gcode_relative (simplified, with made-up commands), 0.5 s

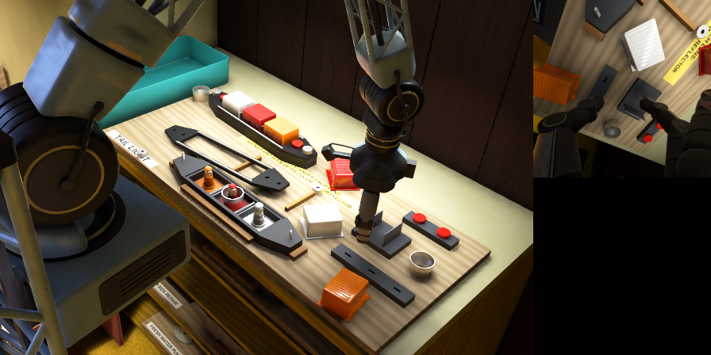R 574 -181 105, 4 2 -100, 92 38 5, 61, tips 0 -43 176, 30 125 157, 0 41 178, -30 125 157. Base. Camera -222 -559 827, 63 50 -60, 64 -76 4

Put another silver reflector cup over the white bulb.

G91 G1 X22.9 Y-98.3 Z-14.4 A-0.2 B-0.3 C-16.5 S60.9
